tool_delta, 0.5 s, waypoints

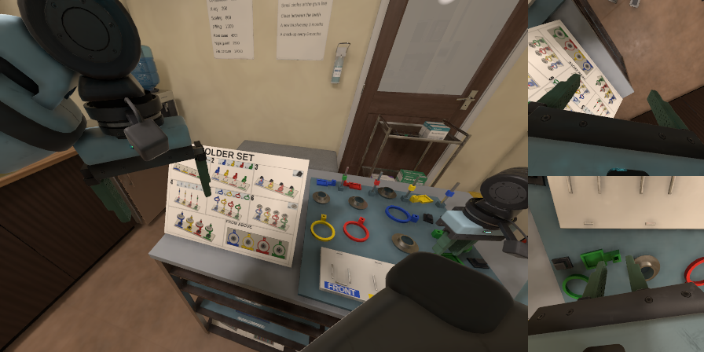R 475 423 257, -1 100 0, -100 -1 4, 32. L -154 197 207, 0 100 0, -89 0 -45, 110. Base. Camera 1358, 0 59 81, 100 0 0

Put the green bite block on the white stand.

R496499538500500498500 L500500500 B500500500
